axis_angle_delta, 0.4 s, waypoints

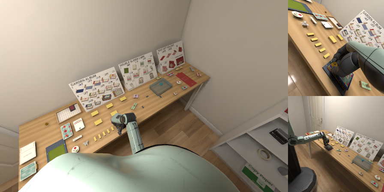R 287 420 59, -1 2 -100, -1 100 2, 15, tips 19 38 148, 31 73 150, 7 73 149, -13 51 68. Base. Head 33 52. Camera 93 41 928, 52 34 -79, 54 -84 0

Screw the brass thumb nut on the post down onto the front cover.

position: 0.0 0.1 0.1; rotation: 0.00 -0.01 -1.00 25.5; gripper: 0.0; thumb: 0.1 0.7 -0.2; index: -0.1 -0.4 -0.1; middle: 0.0 -0.4 -0.2; ring: 0.0 0.0 0.1
base: 0.0 0.0 0.0
